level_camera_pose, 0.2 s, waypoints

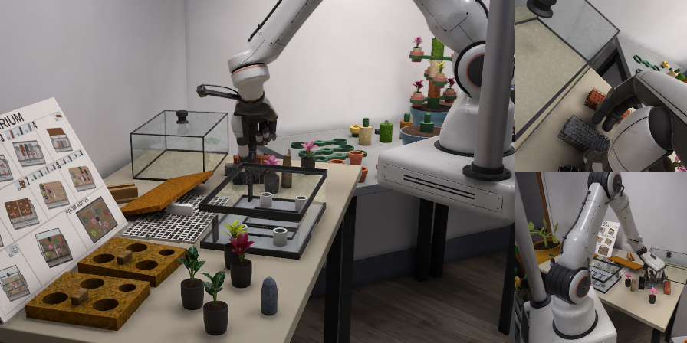R -29 489 1658, 0 100 0, 8 0 100, 43, tips 21 34 176, 34 99 178, 9 98 178, -14 57 94, -31 55 85. Base. Camera 526, 0 30 95, 100 0 0
R493622664500600500508500600043t500500500i500500500m500500500r500500500l500500500 B500500500

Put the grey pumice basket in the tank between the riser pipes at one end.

R493624664500600500508500600043l500500499
